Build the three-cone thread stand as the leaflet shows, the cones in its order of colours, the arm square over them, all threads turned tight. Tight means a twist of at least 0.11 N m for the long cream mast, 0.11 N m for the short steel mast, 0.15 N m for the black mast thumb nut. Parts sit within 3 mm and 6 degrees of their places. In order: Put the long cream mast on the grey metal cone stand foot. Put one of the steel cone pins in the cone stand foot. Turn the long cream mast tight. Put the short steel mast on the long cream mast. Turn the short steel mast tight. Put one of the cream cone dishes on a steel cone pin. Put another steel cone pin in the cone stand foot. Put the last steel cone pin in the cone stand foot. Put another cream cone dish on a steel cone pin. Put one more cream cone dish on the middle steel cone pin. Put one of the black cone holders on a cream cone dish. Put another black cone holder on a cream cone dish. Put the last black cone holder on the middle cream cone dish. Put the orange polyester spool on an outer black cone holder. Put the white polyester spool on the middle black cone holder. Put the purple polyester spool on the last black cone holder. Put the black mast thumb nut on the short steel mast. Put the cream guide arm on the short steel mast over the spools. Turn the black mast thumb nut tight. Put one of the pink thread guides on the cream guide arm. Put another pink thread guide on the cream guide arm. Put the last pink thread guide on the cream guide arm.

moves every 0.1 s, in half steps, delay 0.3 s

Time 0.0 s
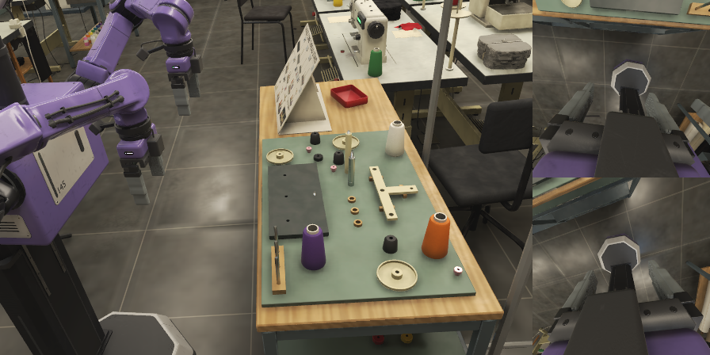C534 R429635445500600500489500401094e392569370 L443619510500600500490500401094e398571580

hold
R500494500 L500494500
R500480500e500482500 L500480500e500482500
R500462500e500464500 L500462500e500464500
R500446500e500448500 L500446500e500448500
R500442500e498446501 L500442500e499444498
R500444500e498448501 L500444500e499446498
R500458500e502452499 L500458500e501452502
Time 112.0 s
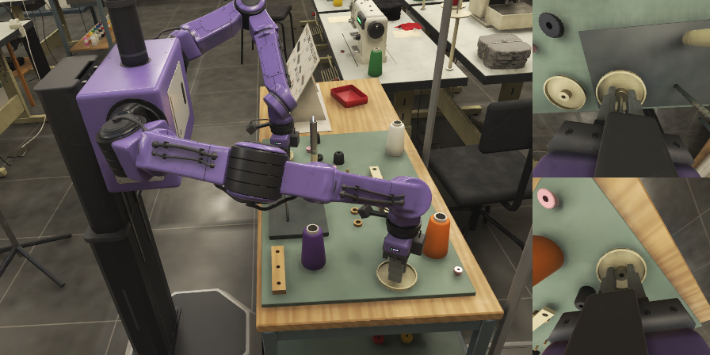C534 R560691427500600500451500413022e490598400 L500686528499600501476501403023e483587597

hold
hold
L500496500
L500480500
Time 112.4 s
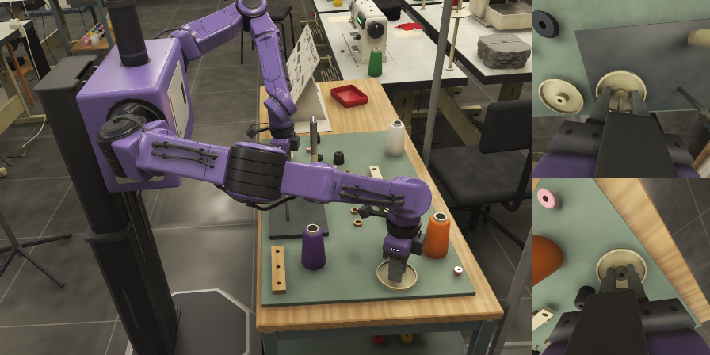C534 R560691427500600500451500413022e490598400 L500687528500600501476500403038e483587597

L500456500
L500424500
L501398502
L499388516
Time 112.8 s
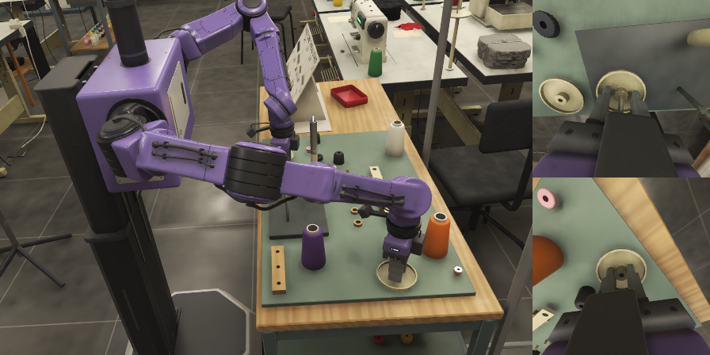C534 R560691427500600500451500413022e490598400 L500685528500600501476500403038e482585597

L497396534500500500500
L493440563
L492490586
L490544594e443536569
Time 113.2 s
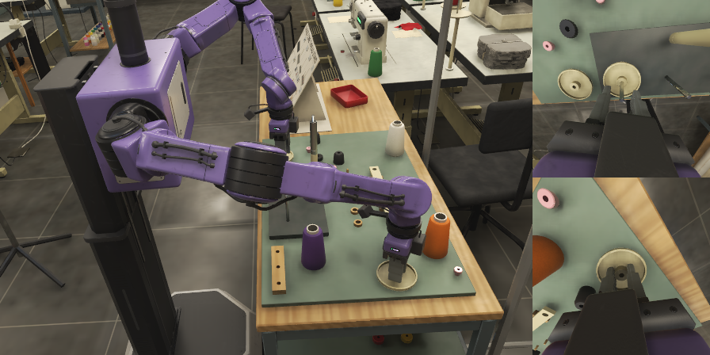C534 R560691427500600500451500413022e490598400 L499666531500600500476500403038e474576603

L491578589
L490596580
L491596575
L493578561
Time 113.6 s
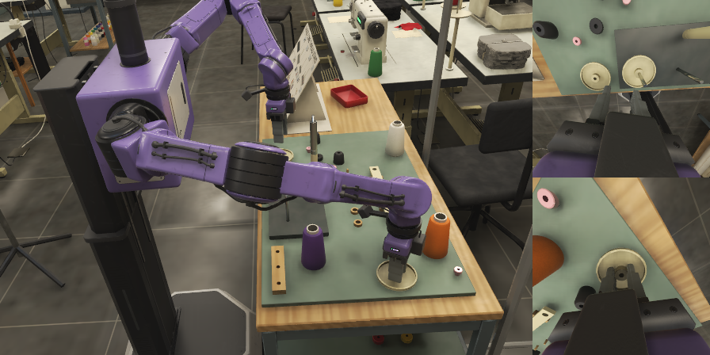C534 R560691427500600500451500413022e490599400 L498669546500600500476500403038e464580615

L495558545
L497532524
hold
hold
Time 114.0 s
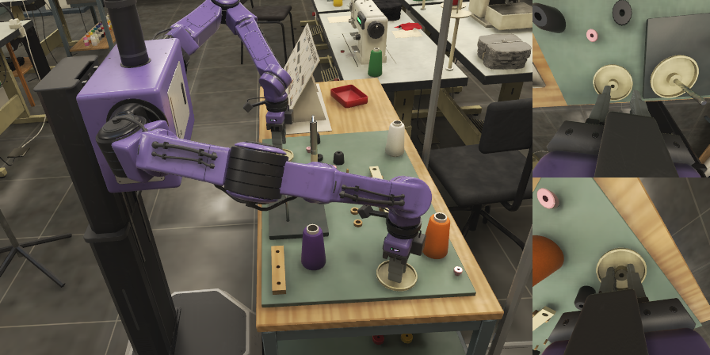C534 R560691427500600500451500413022e490598400 L497684557500600500476500403038e459587620

hold
L500514500
L500528500
L500534500
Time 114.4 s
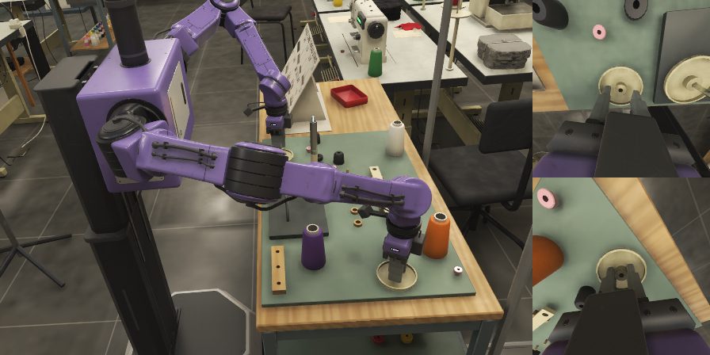C534 R560691427500600500451500413022e490598400 L496685559500600500476500403038e459588620

L500526500
L500516500
hold
hold
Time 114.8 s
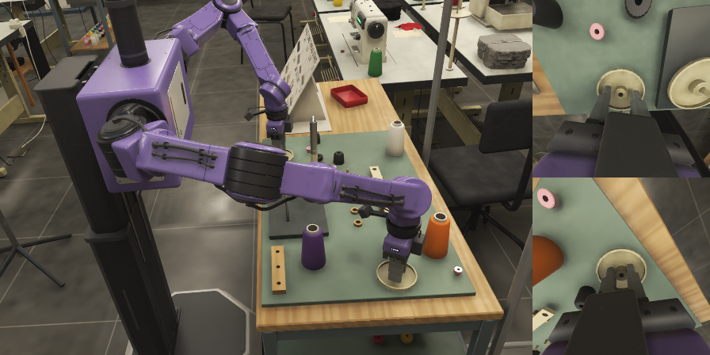C534 R560691427500600500451500413022e490598400 L496690559500600500476500403038e461589619

L500500500499500498494
hold
hold
hold
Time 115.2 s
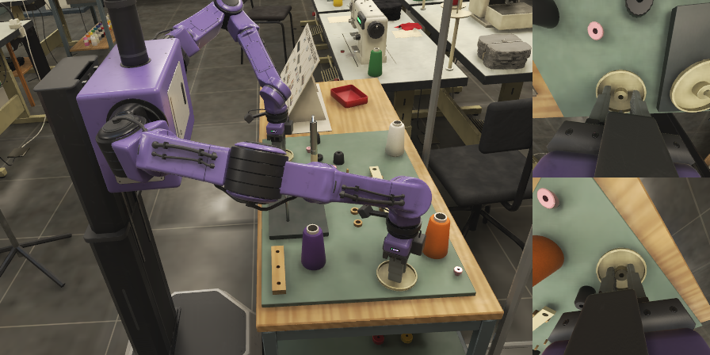C534 R560691427500600500451500413022e490598400 L496691559500600500476500403032e461590619

L500500500500500500469
hold
hold
hold
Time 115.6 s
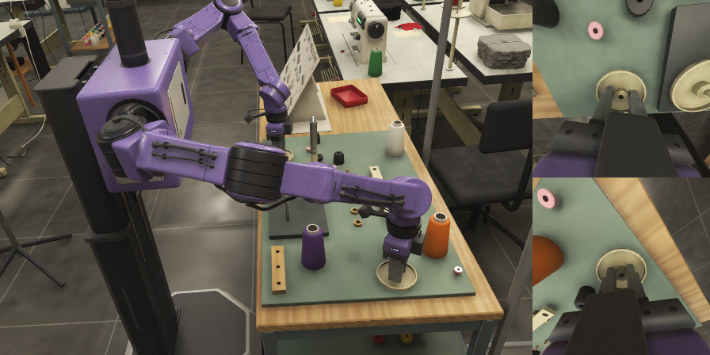C534 R560691427500600500451500413022e490598400 L496691559500600500476500403022e461590620

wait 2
L500482500
L501458497
L503424493
L503402486
L504394468
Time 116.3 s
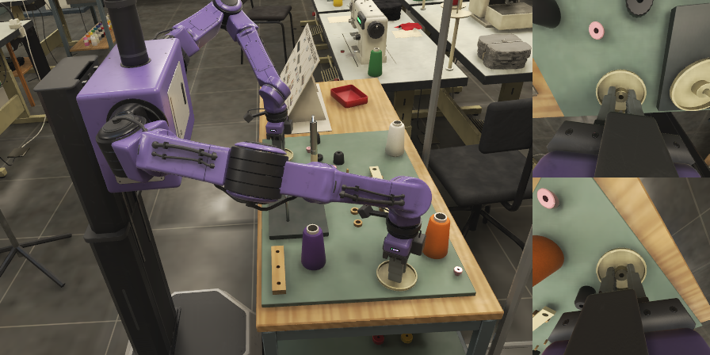C534 R560691427500600500451500413022e490598400 L496687559501600500476500403022e460589620

L505398448
L509412421
L512430404e559460445
L514458390
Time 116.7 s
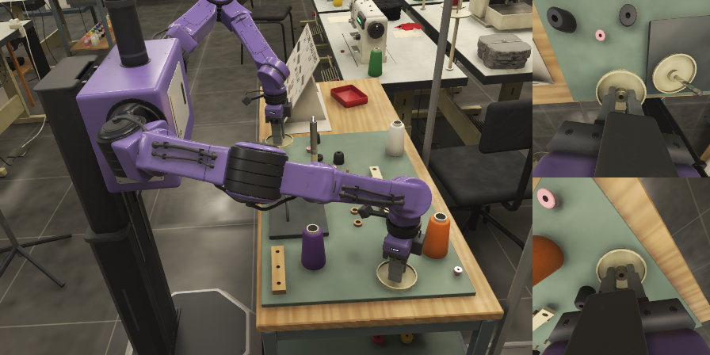C534 R560691427500600500451500413022e490599400 L497671554501600500476500403022e457582620

L514482383
L515500380
L512510384
L512512404
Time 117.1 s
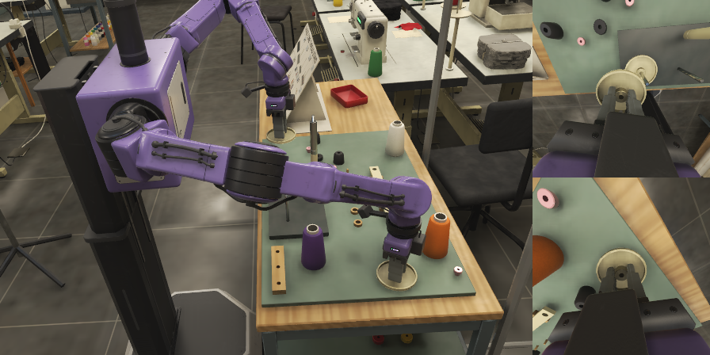C534 R560691427500600500451500413022e490598400 L499661536500600501476501403022e469575608

L507510429
L507506461
hold
hold
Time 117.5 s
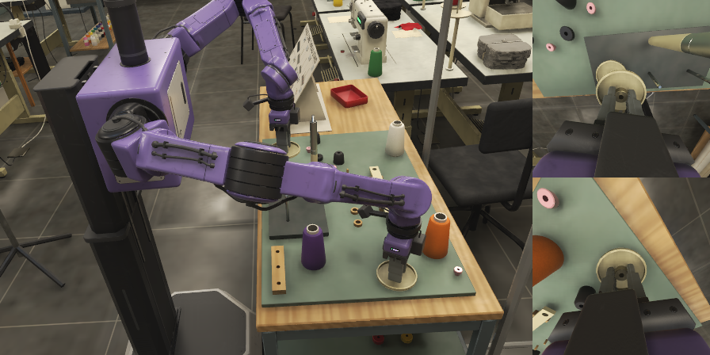C534 R560691427500600500451500413022e490598400 L501663519500600501476501403022e481575593

L500500500
hold
L499500498
L499500488
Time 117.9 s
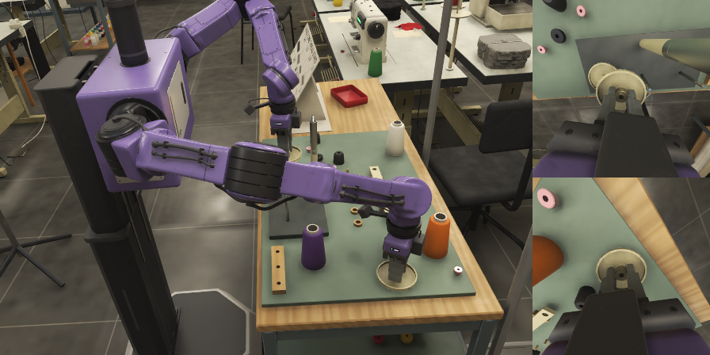C534 R560691427500600500451500413022e490598400 L502663516501600500476500403022e482575591

L498500477
L497500461
L494500449
L495500443
L494500446
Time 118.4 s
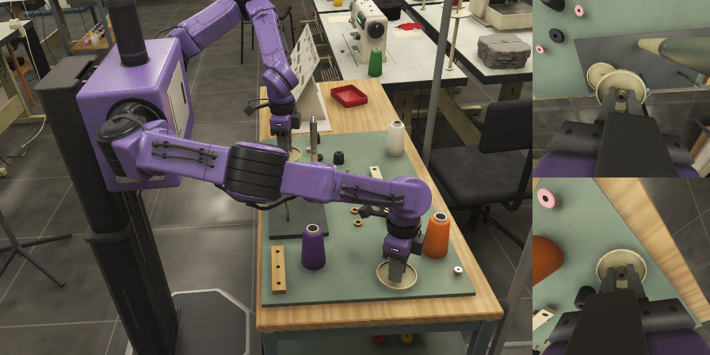C534 R560691427500600500451500413022e490598400 L501663514500600500476500403022e483575588

L496504459
L496510473
L499514488
L499514496
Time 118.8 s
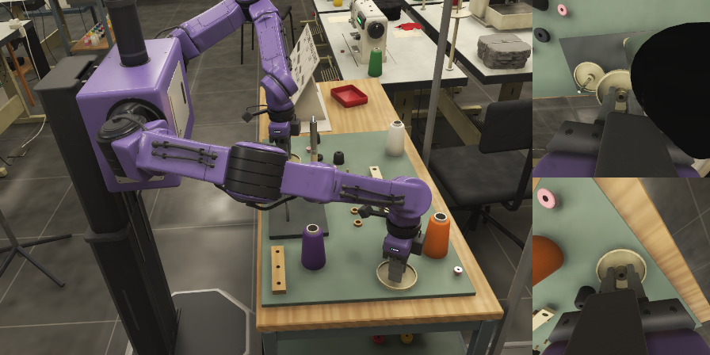C534 R560691427500600500451500413022e490598400 L500663505500600500476500403022e487576580

L500514500
L500514500
L500514500
L502512499
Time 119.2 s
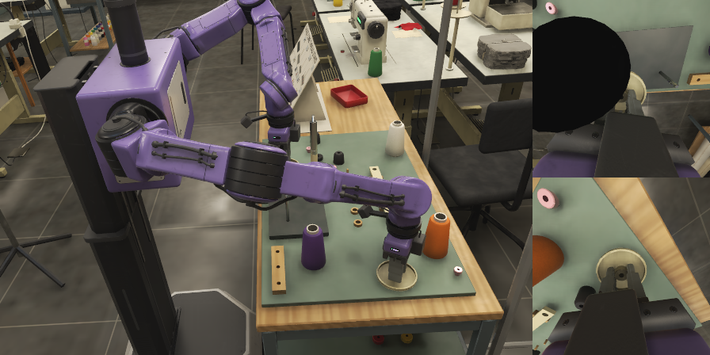C534 R560691427500600500451500413022e490598400 L500665502500600500476500403022e488577578

L502508499
hold
hold
L500500500
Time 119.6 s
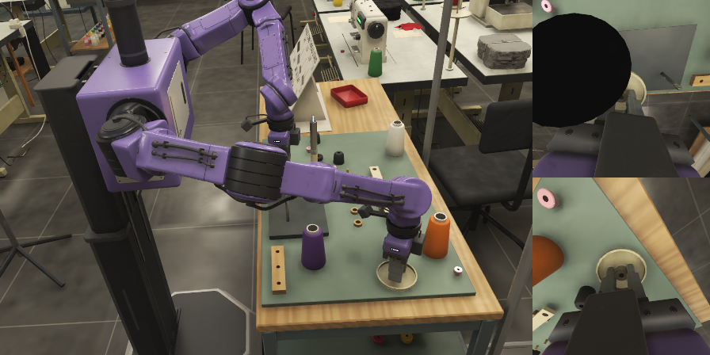C534 R560691427500600500451500413022e490598400 L500668502500600500476500403022e488578578

hold
L500502500
L500518500
L500536500
L500558500
L500568500
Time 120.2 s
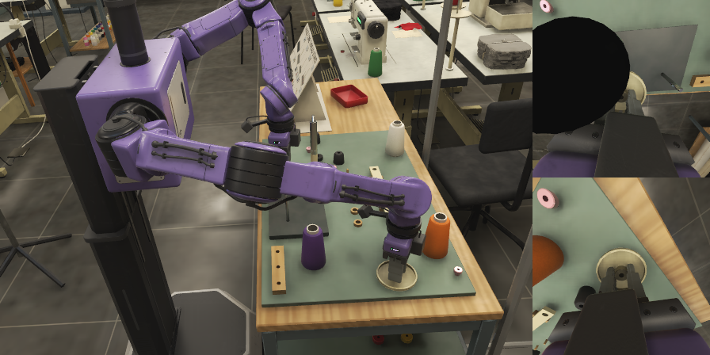C534 R560691427500600500451500413022e490598400 L500669502501600500476500403022e489579578

L500570500
L500564500
L500548500
R500498500 L500532500
